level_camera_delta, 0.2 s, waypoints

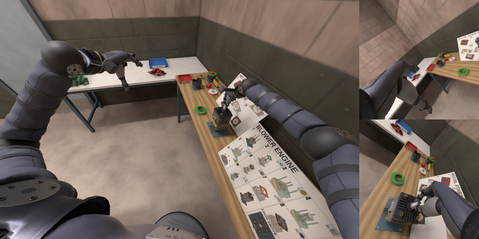R 285 474 573, 1 100 2, 2 -2 100, 0, tips 11 39 125, 20 56 126, 6 45 69, -10 42 62, -22 41 55. L -188 229 460, 17 88 44, -32 47 -83, 96, tips 15 13 123, 24 -106 124, 6 -106 126, -10 -40 66, -22 -39 60. Base. Camera 1554, 0 72 69, 100 0 0

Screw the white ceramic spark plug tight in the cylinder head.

R500499500500500500501t505498500i496502500m500500499r500500499l500500500 L501499499500500500500t500500500i500500500m500500500r500500499l501500500 B500500500
